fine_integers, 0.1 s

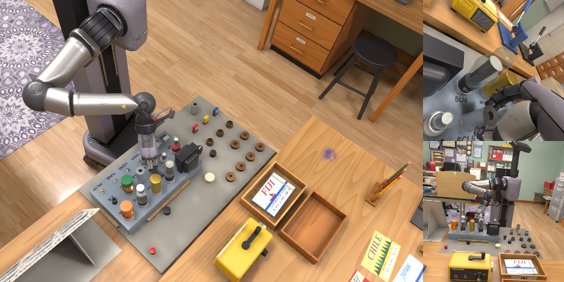R 401 -376 120, 0 0 -100, 58 -82 0, 29, tips 13 18 104, 20 59 106, 5 61 105, -8 34 55. Base. Camera 733 -843 1089, -17 54 -82, 89 44 11
40129,-37604,11978,-29910,-9490,-15,2911,1266,1850,10404,1970,5929,10559,542,6114,10511,-826,3368,5508,0,0,0

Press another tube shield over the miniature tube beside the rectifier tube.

40068,-37612,11537,-29913,-9489,-31,2177,1262,2101,10384,1970,5329,10459,542,5614,10511,-828,3367,5518,1,-5,-1
